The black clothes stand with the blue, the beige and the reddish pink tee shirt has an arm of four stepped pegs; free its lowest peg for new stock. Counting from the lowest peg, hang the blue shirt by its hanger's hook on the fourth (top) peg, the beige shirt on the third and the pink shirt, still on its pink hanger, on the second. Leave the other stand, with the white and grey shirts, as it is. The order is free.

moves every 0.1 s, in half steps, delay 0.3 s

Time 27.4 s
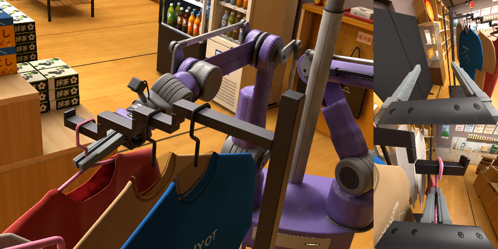C528 R461619435438528427424500565005e559602566 L635613466446507416416508554080e610623603

hold
hold
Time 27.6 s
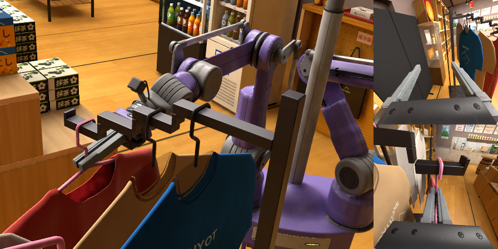C528 R461619435438528427424500565005e559602566 L635613466446507416416508554080e610623603

hold
R500490500
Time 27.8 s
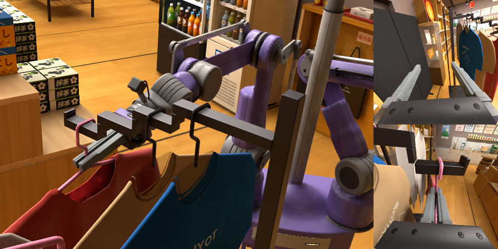C528 R461619435438528427424500565005e559602566 L635613466446507416416508554080e610623603

R502480501
R501476503
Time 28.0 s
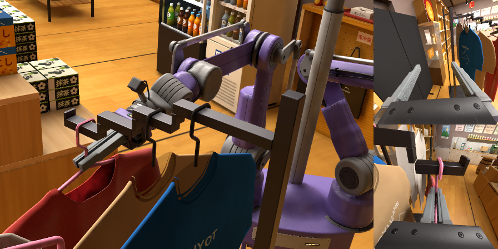C528 R461619435438528427424500565005e559602566 L635613466446507416416508554080e610623603

R500476500
R496480495
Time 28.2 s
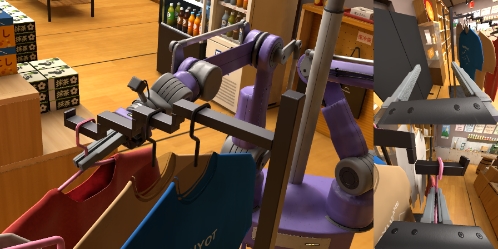C528 R461618435438528427424500565005e559602566 L635613466446507416416508554080e610623603

R493486489
R488490481
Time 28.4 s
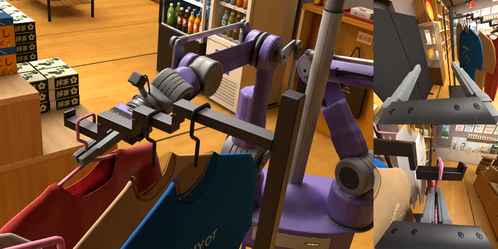C528 R461615435438528427424500565005e559602566 L635613466446507416416508554080e610623603

R487492473
R490496463
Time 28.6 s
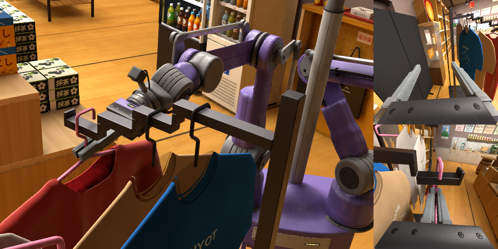C528 R461613435438528427424500565005e558602566 L635612466446507416416508554080e610623603

R497500456
R515502453
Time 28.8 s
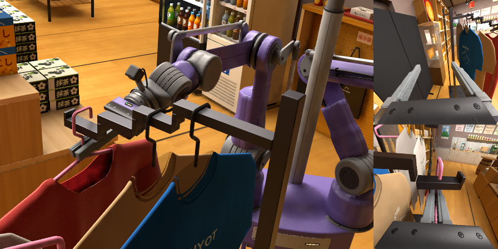C528 R459612433438528427424500565005e557602564 L635612466446507416416508554080e610623603

R537500452
R547496459
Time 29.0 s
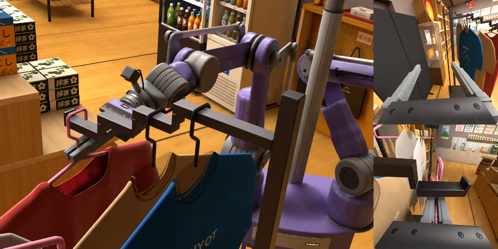C528 R458612429438528427424500565005e555602560 L635612466446507416416508554080e610623603

R546492468
R535478477
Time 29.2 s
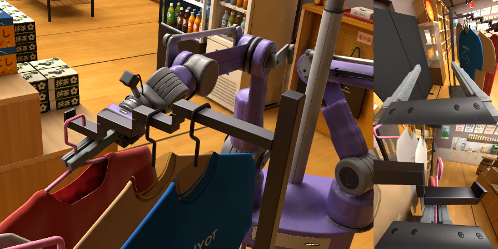C528 R459612423438528427424500565005e553603557 L635613466446507416416508554080e610623603

R521466485
R512464496
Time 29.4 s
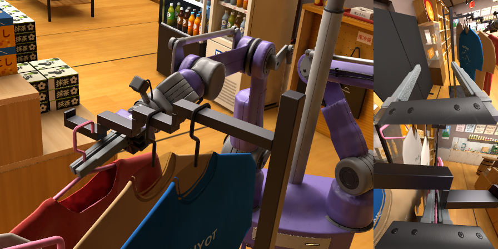C528 R466611418438528427424500565005e552603555 L635613466446507416416508554080e610623603

R505470503
R502482504
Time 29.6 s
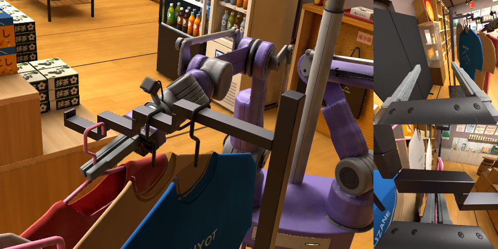C528 R468610416437528427424500565005e552603554 L635613466446507416416508554080e610623603

R499494502
hold
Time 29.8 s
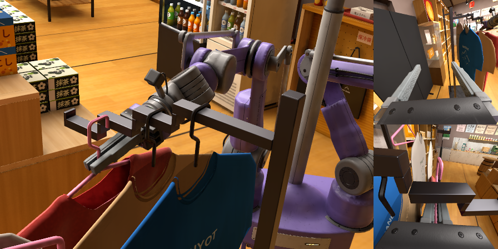C528 R470606415438528427424500565005e552604553 L635613466446507416416508554080e610623603

hold
hold
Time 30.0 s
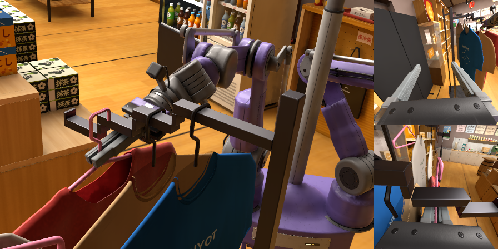C528 R470603415438528427424500565005e552604553 L635613466446507416416508554080e610623603

hold
hold
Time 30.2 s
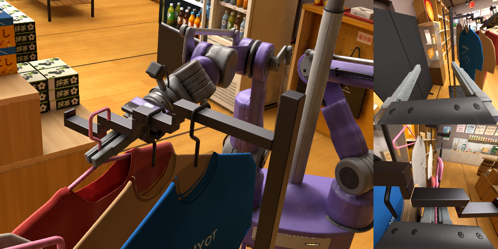C528 R470603415438528427424500565005e552604553 L635613466446507416416508554080e610623603

hold
hold
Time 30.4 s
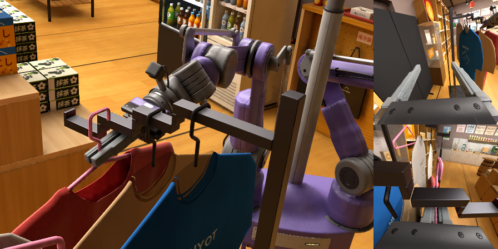C528 R470603415438528427424500565005e552604553 L635613466446507416416508554080e610623603

hold
hold
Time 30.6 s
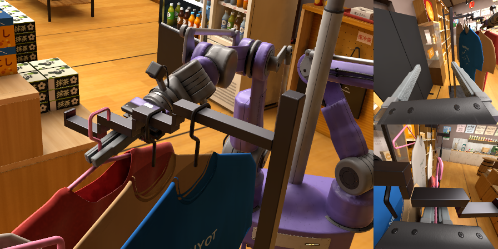C528 R470603415438528427424500565005e552604553 L635613466446507416416508554080e610623603

hold
hold
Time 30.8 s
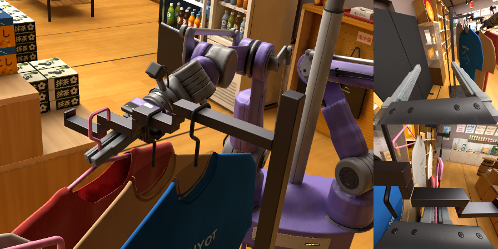C528 R470603415438528427424500565005e552604553 L635613466446507416416508554080e610623603

hold
hold
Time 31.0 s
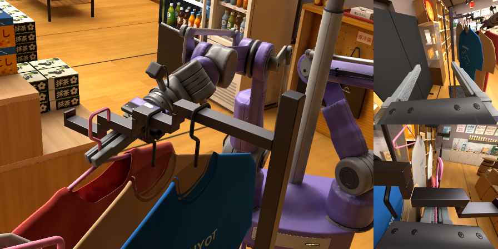C528 R470603415438528427424500565005e552604553 L635613466446507416416508554080e610623603

hold
hold
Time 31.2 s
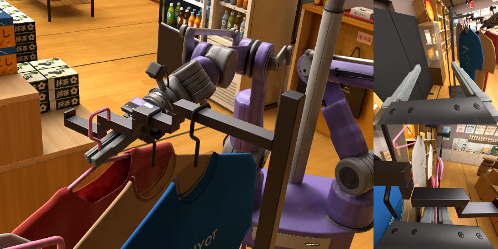C528 R470603415438528427424500565005e552604553 L635613466446507416416508554080e610623603

hold
hold
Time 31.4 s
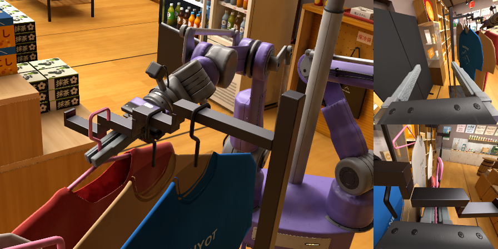C528 R470603415438528427424500565005e552604553 L635613466446507416416508554080e610623603

R507496511
R515494521
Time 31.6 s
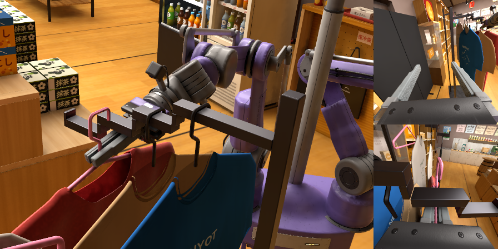C528 R470603415438528427424500565005e552604553 L635613466446507416416508554080e610623603

R520496529
R520500529
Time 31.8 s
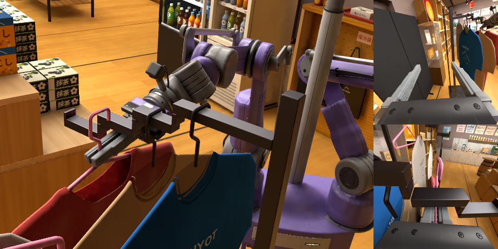C528 R470603415438528427424500565005e552604553 L635613466446507416416508554080e610623603

R517502525
R513506520
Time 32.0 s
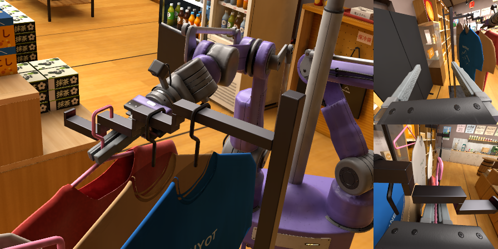C528 R471603418438528427424500565005e553603556 L635613466446507416416508554080e610623603

R510510514
R506514509
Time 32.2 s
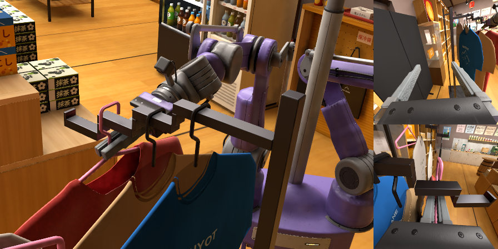C528 R474603421438528427424500565005e555602559 L635613466446507416416508554080e610623603

R504520505
R503522502
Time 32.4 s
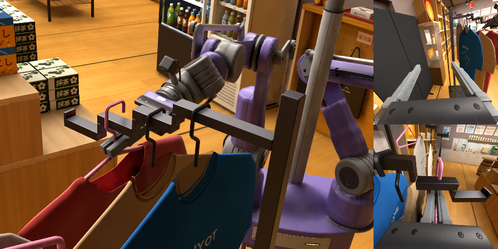C528 R475603423438528427424500565005e556602562 L635613466446507416416508554080e610623603

R502520501
R500518500
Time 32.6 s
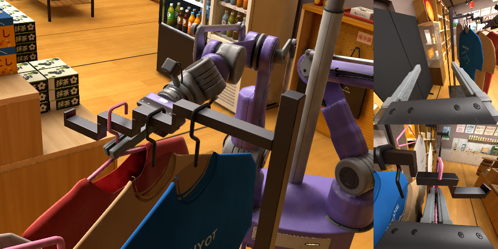C528 R476605424438528427424500565005e557602563 L635613466446507416416508554080e610623603

hold
R500502500
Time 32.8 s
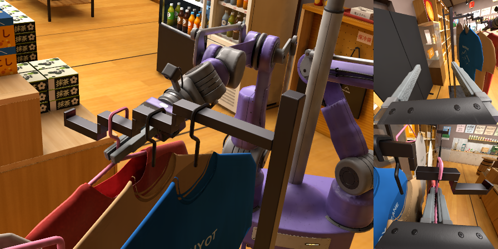C528 R476608425438528427424500565005e557602564 L635613466446507416416508554080e610623603

hold
hold
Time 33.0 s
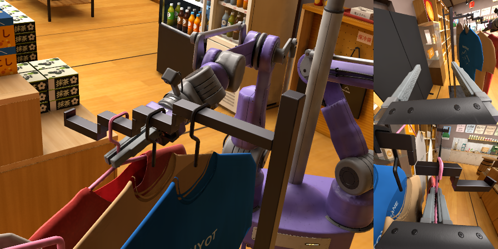C528 R476610425438528427424500565005e558602565 L635613466446507416416508554080e610623603

hold
hold
